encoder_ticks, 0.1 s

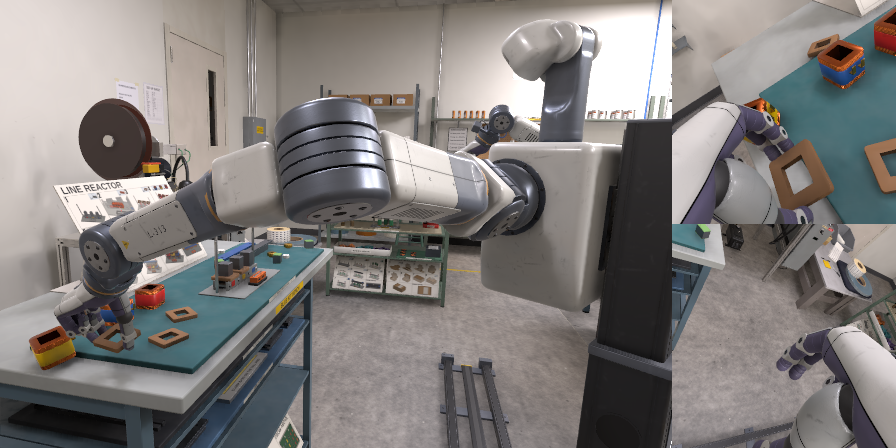R joints 100 81 -68 118 83 -88 37, 468 -367 1125, 0 -1 -100, 100 0 0, 66, tips 15 6 125, 24 87 126, 6 87 126, -9 40 66, -21 39 60. L joints 39 104 -62 86 119 -28 2, 446 661 920, 16 -22 -96, -90 -43 -5, 51, tips 15 -14 124, 24 -80 125, 7 -79 125, -10 -41 60, -22 -41 54. Torso joints 650. Base. Camera -257 814 1223, 73 -66 -18, -66 -75 2
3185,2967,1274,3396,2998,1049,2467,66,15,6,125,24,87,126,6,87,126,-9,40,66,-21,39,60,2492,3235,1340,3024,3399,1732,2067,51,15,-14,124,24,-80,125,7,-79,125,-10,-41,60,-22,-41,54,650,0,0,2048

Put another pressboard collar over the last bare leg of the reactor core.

3185,2966,1273,3395,2998,1049,2467,66,15,6,125,24,88,126,6,87,126,-10,40,65,-21,39,59,2444,3261,1475,3070,3277,1655,2223,36,15,-19,124,23,-78,125,6,-76,125,-10,-41,60,-21,-41,54,650,0,0,2048
